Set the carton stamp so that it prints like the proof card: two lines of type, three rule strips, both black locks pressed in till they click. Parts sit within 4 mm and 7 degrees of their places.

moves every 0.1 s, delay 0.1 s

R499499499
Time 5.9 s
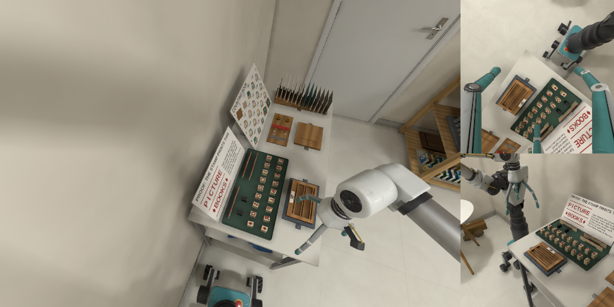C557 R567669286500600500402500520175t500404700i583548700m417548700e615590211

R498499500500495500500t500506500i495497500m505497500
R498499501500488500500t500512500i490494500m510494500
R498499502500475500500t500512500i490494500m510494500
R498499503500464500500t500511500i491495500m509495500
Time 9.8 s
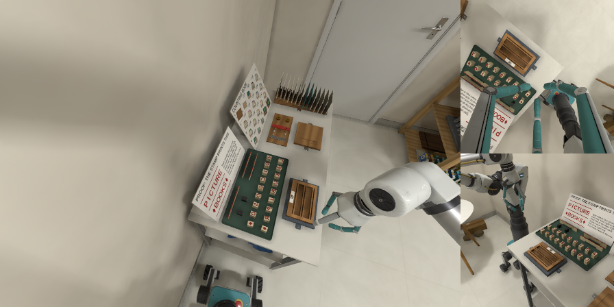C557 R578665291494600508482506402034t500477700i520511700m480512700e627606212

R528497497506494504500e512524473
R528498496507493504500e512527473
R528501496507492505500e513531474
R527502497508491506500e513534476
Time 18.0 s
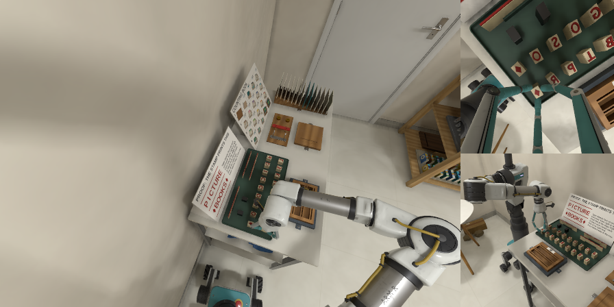C557 R537727298502600505599497510024t500480700i513507699m483512700e616627269

Rm503495499
R499494499
R499485499e502492493
R501473500
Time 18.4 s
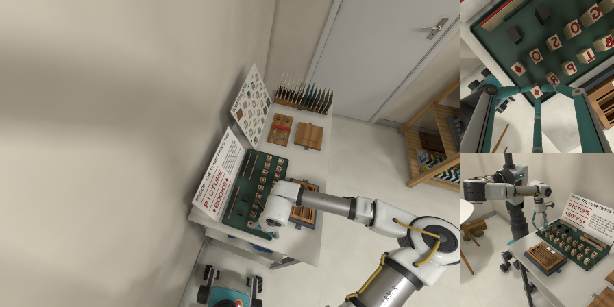C557 R537727298502600505599497510024t500480699i513508698m483511700e616627269

R503462501
R513463504
R529473508501499501500
R544486512501498502500
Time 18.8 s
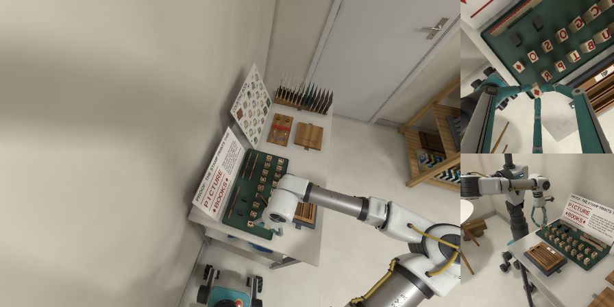C557 R541715300502600506599497510024t500480699i513507698m483511700e618623264

R554495515502498503500m503495498e538523451
R559498516501498503500e534524451
R560499517502497503500e529524452
R560499517502497503500e523524457
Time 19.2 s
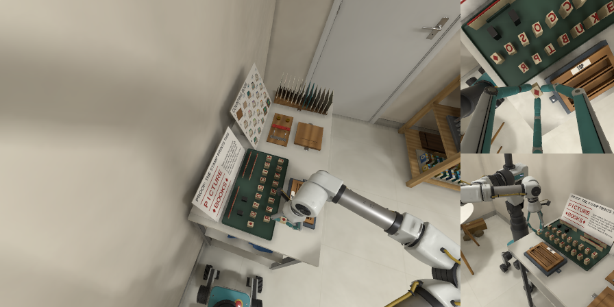C557 R558713305498600507599501513024t500479699i513507698m483510699e629629249

R559499517502497502500e519523462
R556500516502498502500e515519466
R550503514502498502500
R537509510m502495499
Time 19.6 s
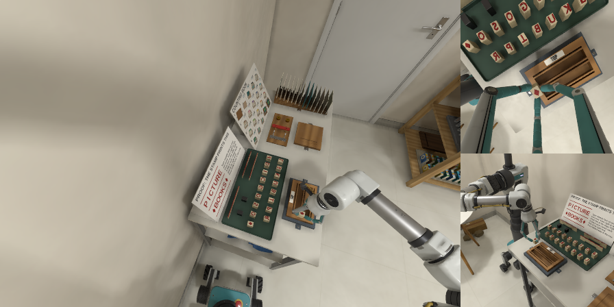C557 R578713312494599509599505516024t500479699i513507698m483510699e636636235

R521515506
R508515502
hold
R499502499
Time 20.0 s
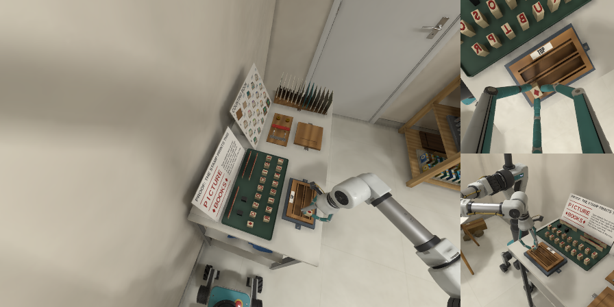C557 R586718314493599510598506517025t500479699i513508698m482510699e638640231

hold
hold
R497500497500498500500
R497501496
R497503496500498500500
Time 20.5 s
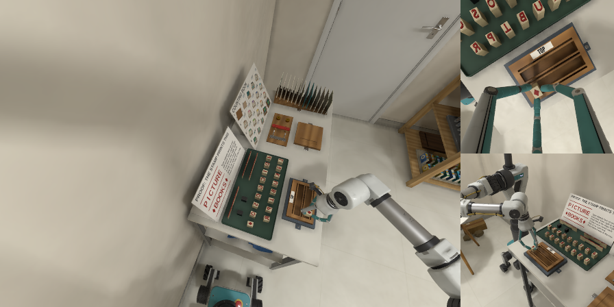C557 R586719313493599510598505518025t500479699i513507698m482510699e638640231

R498504497
R499503498499499499500
R500502499499500498500
R498502499498500495500
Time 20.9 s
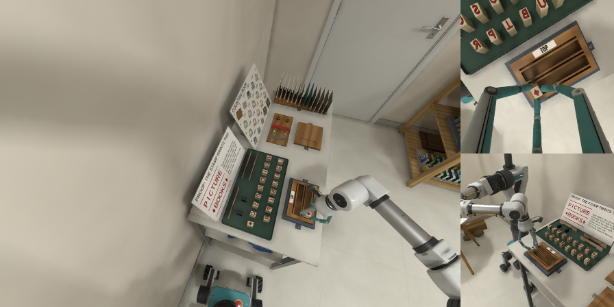C557 R586720313493599509598505519025t500479699i513507698m482510699e638641231

R496503499498500493500
R494504498498500493500
R494505498498500494500
R496504498499500496500
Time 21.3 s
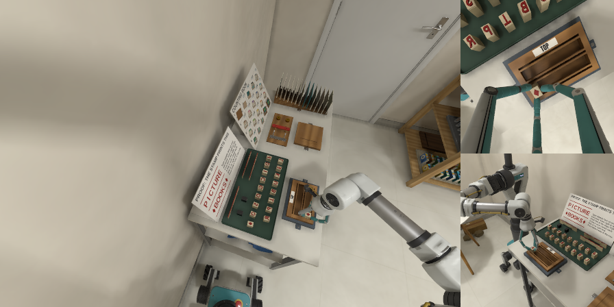C557 R586722312500600507598498519025t500479699i513508698m482510699e637639235

hold
hold
hold
Rm502497499
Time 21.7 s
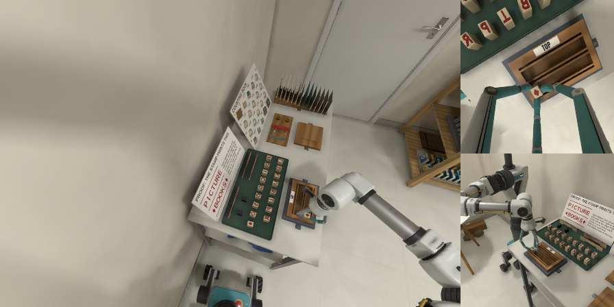C557 R585723312503600506598496519025t500479699i513507698m482510699e636638237

R498500500t500501500m501499500
Rt500499500m499500500
Rt500498500i501501500m499500500
R499498499t500498500i502501500m499500500
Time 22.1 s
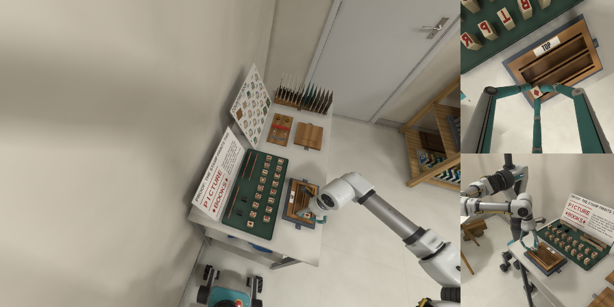C557 R585723312503600506598496519026t500478699i513508698m481511700e636638237

R499495499m499500500
R499488499
R496481500t500501500i503502500
R487480502i504502501m500501500
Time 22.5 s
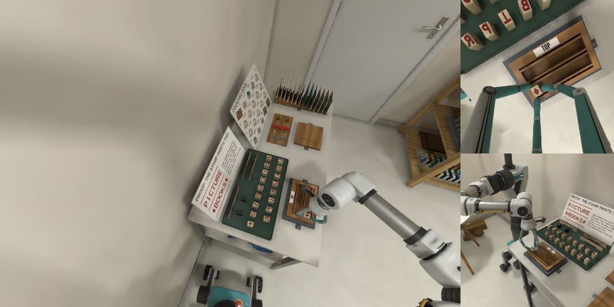C557 R585721312503600506598496519029t500477699i515509698m480511700e636638237

R474483505500501500500t500500501i504502501e491486517
R458491509499502500500t500499500
R448497512i502501501
R441501514500502500500
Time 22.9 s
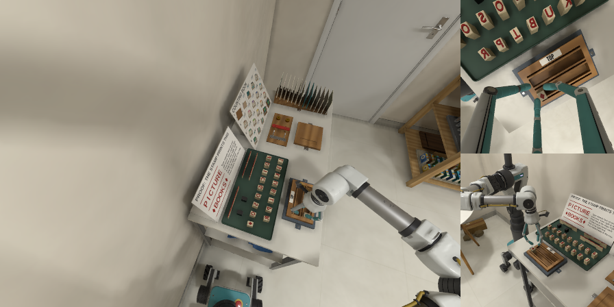C557 R576717314503600506598496518032t500477699i519511699m480512700e633634243

R440502514500503500500e472487547
R440502514500503501500e469488546
R440502514500503501500
R440502514
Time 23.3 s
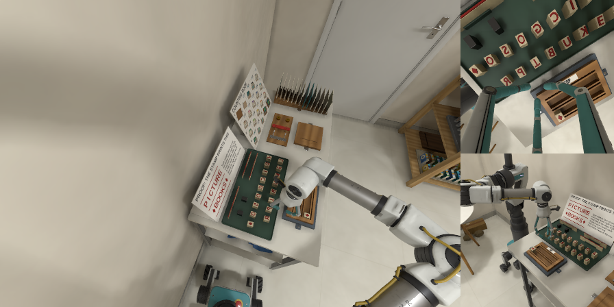C557 R556718319503600505599496515033t500477699i520511700m480512700e623628259

R441503513501502501500
R445503512501502501500e464495536
R452505510501502501500
R467508507500502500500
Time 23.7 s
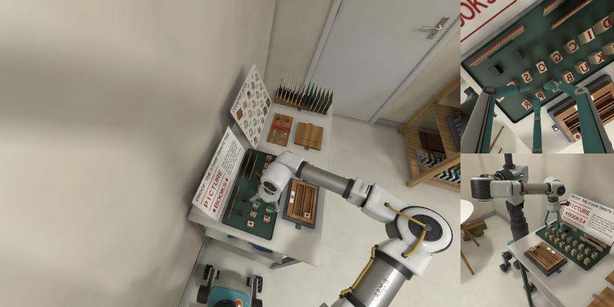C557 R536719324503600505599497512033t500477699i520511700m480512700e610626275

R482512503500501500500
R493510501
hold
R499500499
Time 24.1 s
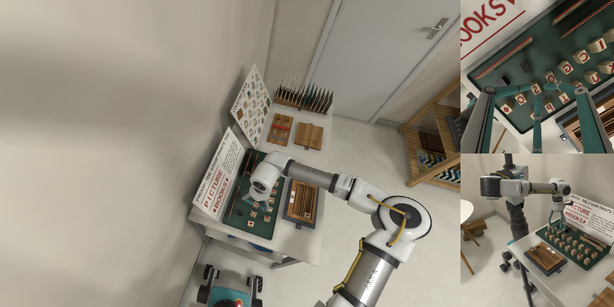C557 R530723325503600505599497511033t500477699i520511700m480512700e604627281

hold
hold
R499504500500501500500
R499509500
R499512499
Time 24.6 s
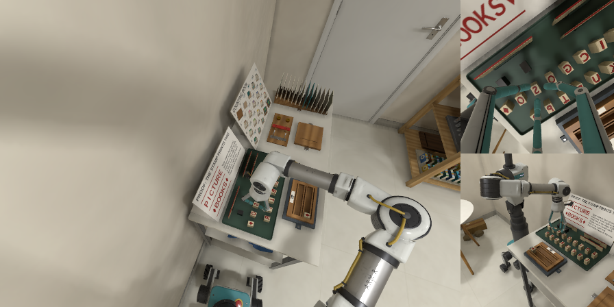C557 R530724326503600505599497511033t500477699i520511700m480512700e604627281

R499510499
hold
hold
hold
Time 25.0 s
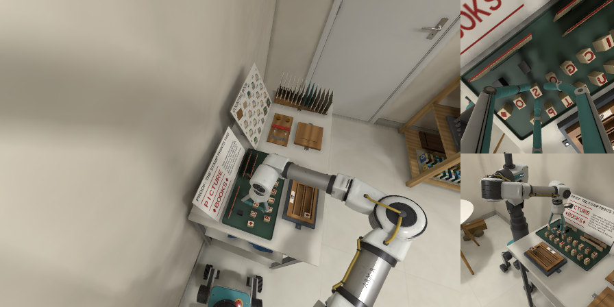C557 R530727326503600505599497510033t500477699i520511700m480512700e603629282

hold
Rt500505500i495497500m505497500
Rt500510500i490494500m510494500
Rt500507501i495497500m505497500
Rt500501498i498499498m504496497
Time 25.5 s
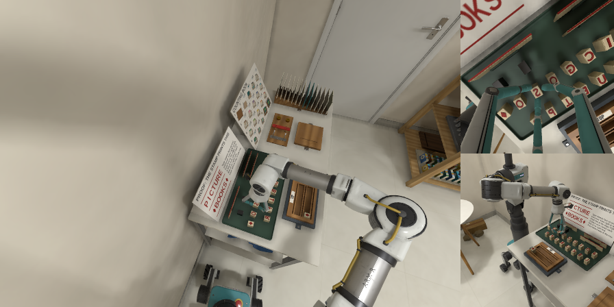C557 R530727326503600505599497510024t500481700i513508700m484512701e603629282

Rt500501498m503494497
hold
R499494500m501496499
R499483499
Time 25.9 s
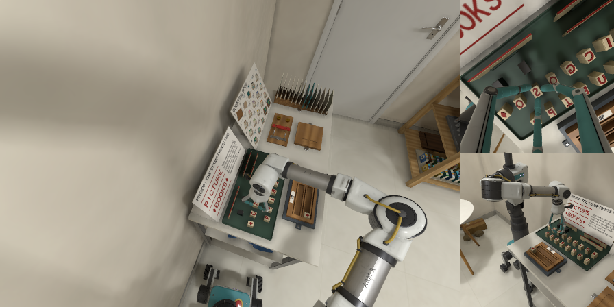C557 R530727326503600505599497510024t500479699i513508698m484510699e603629282

R502471499
R506461498
R520463496501500501500e519489477
R538475494501499502500e534498466
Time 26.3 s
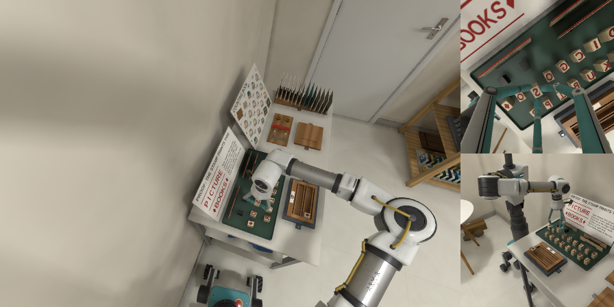C557 R532718325502600506599497510025t500479699i513508698m483510699e605626280

R554488492501498503500e545507456
R564496491501497503500e548516451
R567498490501497502500e547518447
R567499490501498502500e543521446
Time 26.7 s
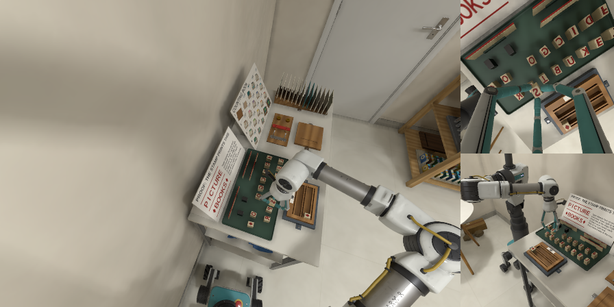C557 R550713323499600507599500513025t500479699i513508698m483510699e618626266

R567499490501498502500e536521447
R566499490502498502500e532522446
R564501491501497502500e527523450
R559502492501497502500e523522453
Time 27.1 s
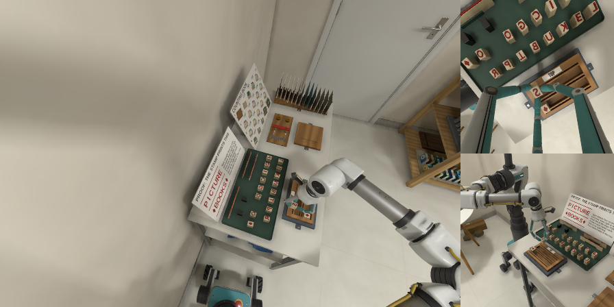C557 R573713320495599509599503516025t500479699i513508698m483511699e631633247

R546507493501498501500e515519466
R527514495m502495499e509514480
R511516498e504508492
hold
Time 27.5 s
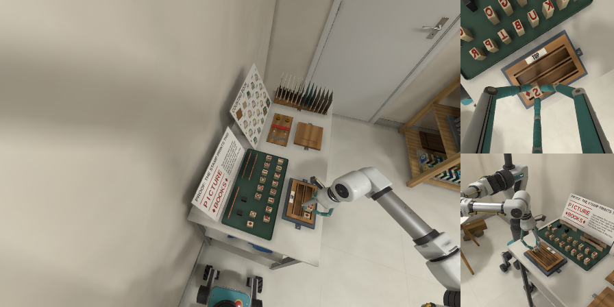C557 R587716318493599510598505518025t500479699i513508698m483510699e637639235

R498503500
R498500499500500500500
hold
R499499499
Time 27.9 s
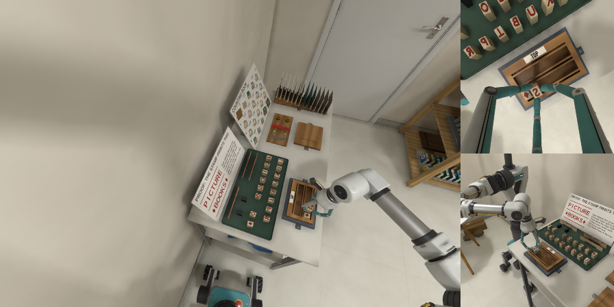C557 R588719318493599510598505518025t500479699i513508698m482510699e637640234

R499499498500499500500
R498500496501498501500
R498502495501497501500
R498504496
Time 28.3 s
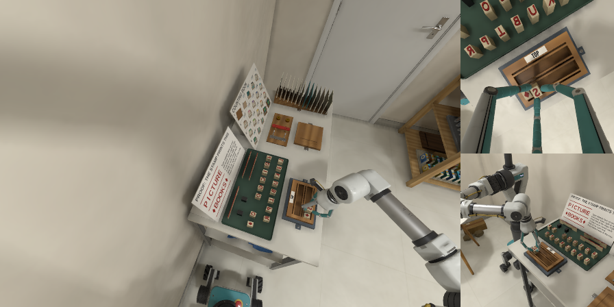C557 R588719318492599510598506519025t500479699i513508698m482510699e637640234

R499504498
R499503499500500499500
R499502499499500497500
R497502499498500494500
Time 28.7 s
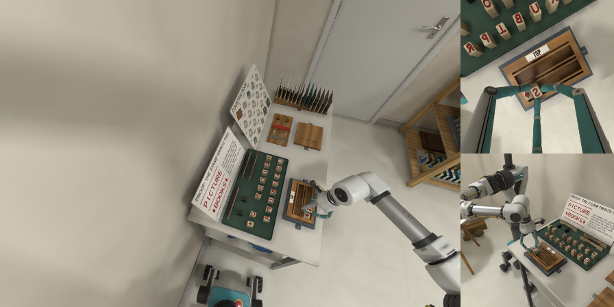C557 R588721317492599510598506521025t500479699i513508698m482510699e638641233

R495503499498500493500
R494505498498500493500m503497499
R495504497499500495500
R496502498499500497500
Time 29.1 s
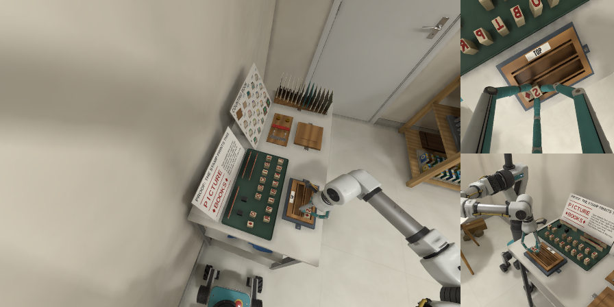C557 R587722317500600508598499521025t500479699i513508698m483510699e636639237

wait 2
R499499499
hold
Rt500501499m501498499
R499500499t500501500m500500501
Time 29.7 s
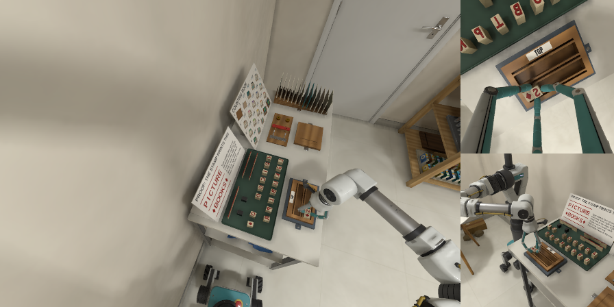C557 R587723317501600507598497521025t500479699i513508698m483510699e636639239

Rt500499500i501501500m499500500
R499500499t500498500i502501500m499501500
Rt500498500m499500499
R499497499
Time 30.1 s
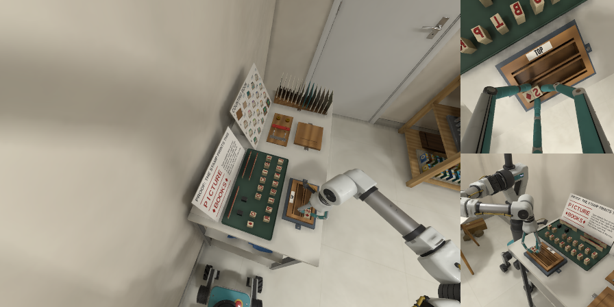C557 R587723317501600507598497521027t500478699i514508698m482511700e636639238

R498491500i503501500m499500500
R498482500i504502501
R493479508
R486482521i502502501
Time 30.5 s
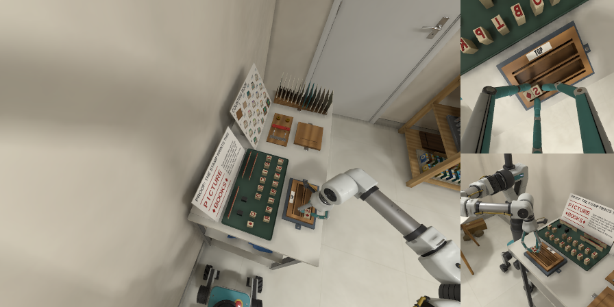C557 R587721317501600508598497521031t500477699i517509698m481511699e636638238

R477489537m499500500
R471496549499501500500e473486552
R467500555
R466502557500502500500i501500500
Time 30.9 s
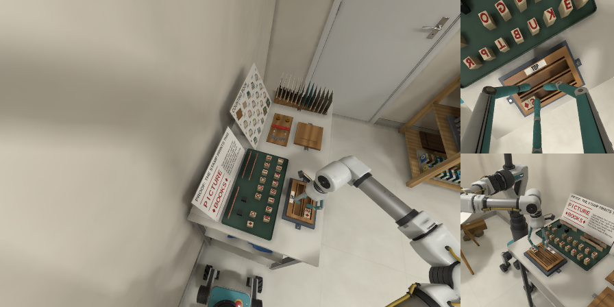C557 R580717327501600507598497520033t500477699i519511699m480511699e630634250

R465503558
R465503557
R466503555500501499500
R468503552
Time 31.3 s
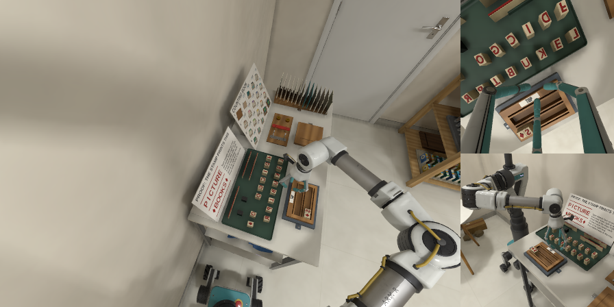C557 R569718347501600506598498519033t500477699i520511699m480511699e617633270

R474506541
R483511526501501500500
R492511512
R497507504
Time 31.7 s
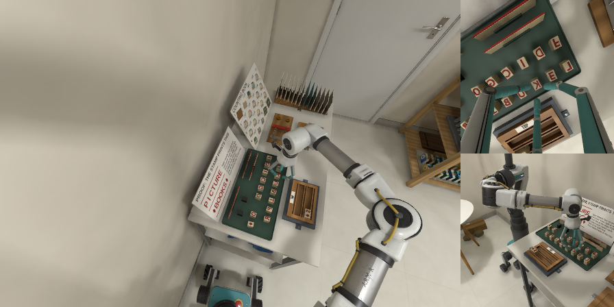C557 R560721362502600505598497518033t500477699i520511699m480511699e605635283

hold
hold
hold
hold
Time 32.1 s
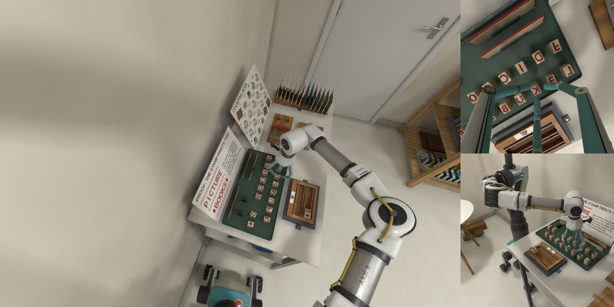C557 R560723364502600505598497517033t500477699i520511699m480511699e604637284

R499504499500501500500
R500509498500503500500
R500512498
R499509499e499504502
R499505499e498501502
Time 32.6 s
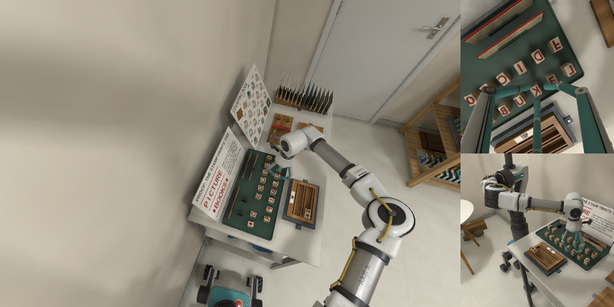C557 R560726363502600505599497515033t500477699i520511699m480511699e604638284

Re499501501
hold
hold
Rt500504500i496498500m505498500
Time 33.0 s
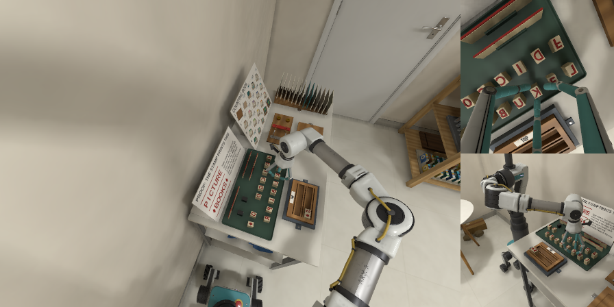C557 R560727363502600505599497515033t500477699i520511699m480511699e604638284

Rt500510500i491495500m510495500
Rt500511500i491495500m509495500
Rt500501499i499499499m503496498
Rt500500498i501501499m502494497
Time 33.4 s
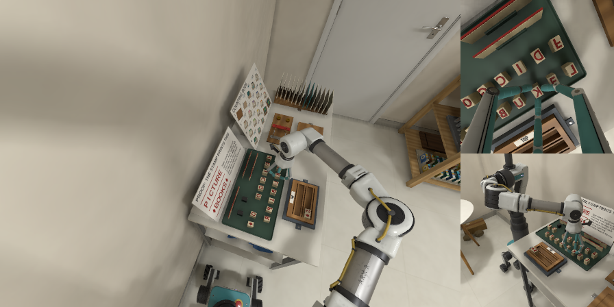C557 R560727363502600505599497515023t500481700i513507699m484512701e604638284

hold
R499494499
R498485499t500503499
R499472498
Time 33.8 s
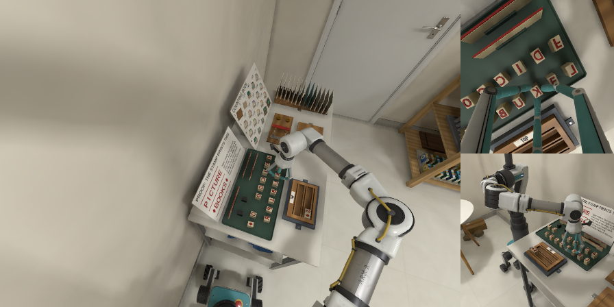C557 R560727363502600505599497515025t500479699i514508698m483510699e604638284

R501462496
R508463487501500500500
R517473475501500501500
R527485462501499502500
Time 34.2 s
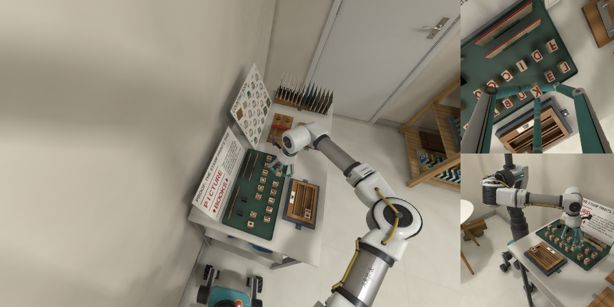C557 R561716362502600506599497515025t500479699i514508698m483510699e605633281

R533493454501499503500e542500456
R536497450501499503500e544504449
R536499448501499503500e542506446
R536499448501499503500e540510444
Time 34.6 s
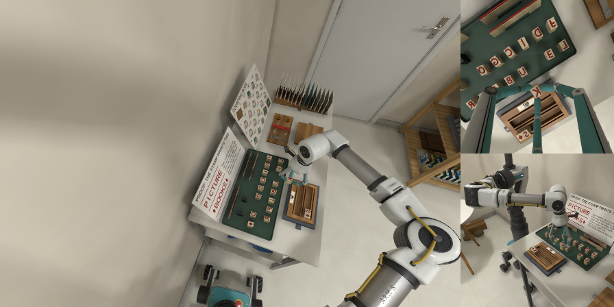C557 R571713348499600508599500516025t500479699i514508698m483510699e619632267

R536499448501499503500e536514441
R534500452501499503500e530516444
R530504457500499503500e525517449
R522509468500499502500
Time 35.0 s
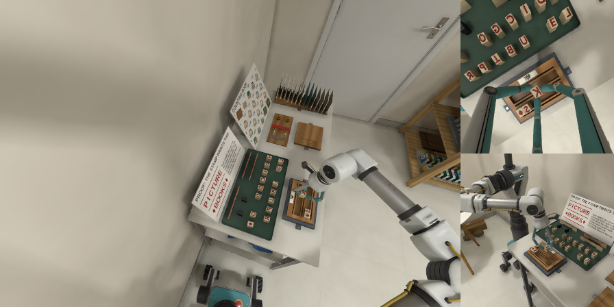C557 R584713331495599510599503517025t500479699i514508698m483510699e632635247

R512515481
R504515492
R500510498
Rm502495499
